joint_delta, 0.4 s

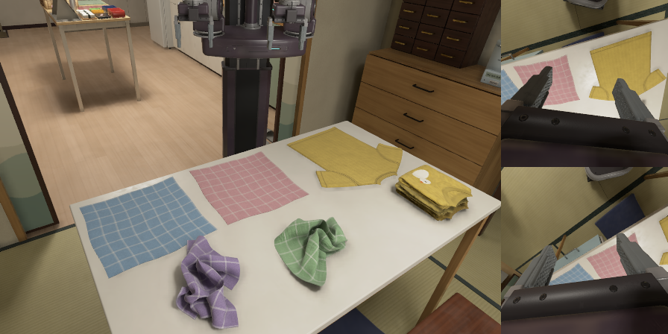R joints 11 -2 13 122 0 46 -12, 334 -245 1124, 0 0 -100, 0 100 0, 94. L joints -22 16 7 102 0 55 22, 412 47 1138, 0 0 -100, 0 100 0, 94. Torso joints 779. Base. Camera 1528 -233 1420, -82 14 -56, 14 99 4

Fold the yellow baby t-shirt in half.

R500499500500500500500500 L500500500500500500500500 B500500628
